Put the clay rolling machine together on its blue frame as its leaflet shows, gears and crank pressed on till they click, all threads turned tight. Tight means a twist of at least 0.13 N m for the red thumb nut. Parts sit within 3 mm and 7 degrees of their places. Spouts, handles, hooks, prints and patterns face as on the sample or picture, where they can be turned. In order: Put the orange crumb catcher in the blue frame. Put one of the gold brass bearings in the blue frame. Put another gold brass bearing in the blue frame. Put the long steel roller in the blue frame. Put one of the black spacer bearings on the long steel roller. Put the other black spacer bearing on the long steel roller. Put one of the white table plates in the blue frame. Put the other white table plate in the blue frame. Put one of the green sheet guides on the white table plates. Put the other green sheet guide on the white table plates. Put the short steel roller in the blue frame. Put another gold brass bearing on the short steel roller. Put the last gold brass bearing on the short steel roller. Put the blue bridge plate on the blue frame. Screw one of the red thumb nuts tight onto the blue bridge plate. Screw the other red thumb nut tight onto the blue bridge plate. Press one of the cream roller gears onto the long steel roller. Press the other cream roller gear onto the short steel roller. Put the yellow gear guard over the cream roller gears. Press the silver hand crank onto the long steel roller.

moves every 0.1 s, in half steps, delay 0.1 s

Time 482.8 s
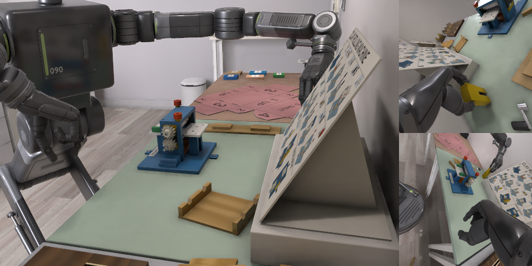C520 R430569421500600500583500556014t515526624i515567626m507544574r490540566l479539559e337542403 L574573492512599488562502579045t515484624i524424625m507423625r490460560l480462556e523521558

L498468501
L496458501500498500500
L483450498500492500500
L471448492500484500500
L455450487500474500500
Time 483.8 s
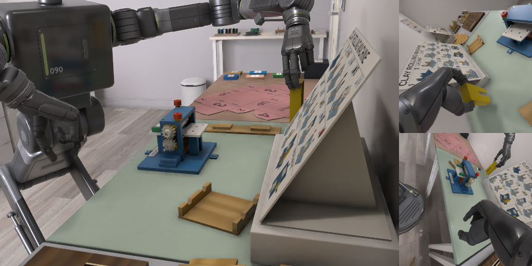C520 R429569421500600500583500556014t515526624i515567626m507544574r490540566l479539559e337542403 L556552486516598493529502596045t515484624i524424625m507423625r490460560l480462556e519510579

L433474479498464501500
L431474480498462501500
L431472480500462500500
L433474479500462500500
L434474478500460500500
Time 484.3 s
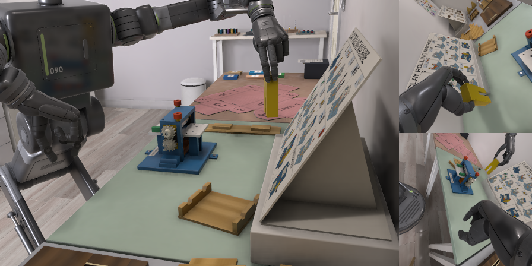C520 R430569421500600500583500556014t515526624i515567626m507544574r490540566l479539559e337542403 L538546481518598499495502600045t515484624i524424625m507423625r490460560l480462556e518506582

L434474478500460503500e501462472
L433474479500462503500e500458462
L431474480500462500500
L433474479500460500500
L434474478500460500500
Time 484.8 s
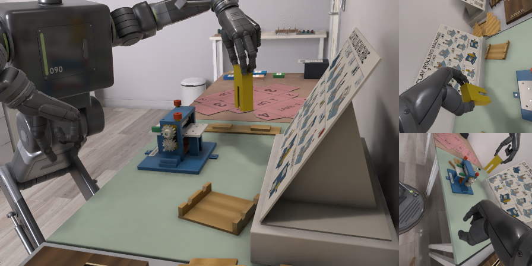C520 R429569421500600500583500556014t515526624i515567626m507544574r490540566l479539559e337542403 L520540475517598505460502591045t515484624i524424625m507423625r490460560l480462556e518496571

L433474479500462500500
L434474481500462500500
L434472481500462500500e478444423
L434476481500462503500e471446421
L434478481498462501500e467452419
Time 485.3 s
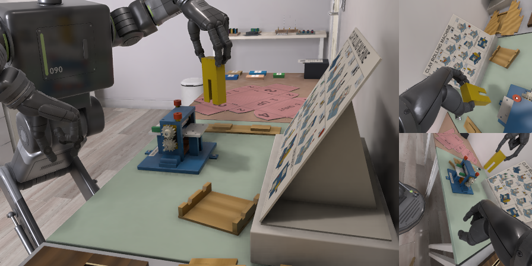C520 R429569421500600500583500556014t515526624i515567626m507544574r490540566l479539559e337542403 L502533469515598511430503571045t515484624i524424625m507423625r490460560l480462556e514482550

L436480479500462500500e461456418
L436484479500462500500
L435490482500462500500
L436504484500464500500e442460426
L444522483500466500500e442466433
